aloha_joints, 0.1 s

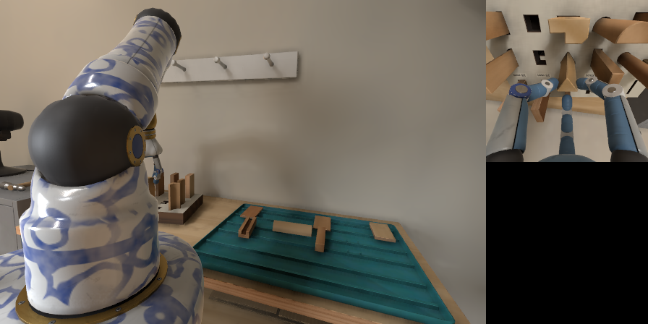R joints -19 46 28 80 -31 52 -18, 539 337 117, 16 4 -99, 27 96 8, 27, tips 0 -23 147, 21 13 146, -15 9 144. Torso joints 587. Base. Camera -142 -261 314, 93 34 -15, 35 -94 3
[-0.337, 0.800, 0.490, 1.398, -0.532, 0.916, -0.315, 0.19, 0.000, -0.023, 0.147, 0.021, 0.013, 0.146, -0.015, 0.009, 0.144, 0.587, 0.000, 0.000, 0.000]

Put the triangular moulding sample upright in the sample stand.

[-0.337, 0.800, 0.490, 1.398, -0.532, 0.915, -0.315, 0.09, 0.000, -0.019, 0.145, 0.018, 0.008, 0.145, -0.015, 0.009, 0.144, 0.587, 0.000, 0.000, 0.000]
